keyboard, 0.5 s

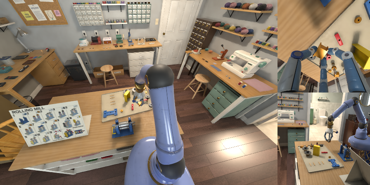R 8 643 508, 0 100 2, -52 -2 86, 29, tips 0 -29 150, 16 10 147, -17 9 146. Base. Camera 784, 0 72 70, 100 0 0

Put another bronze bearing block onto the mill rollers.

> a39 r32 s80 i2 q37 l3 x15
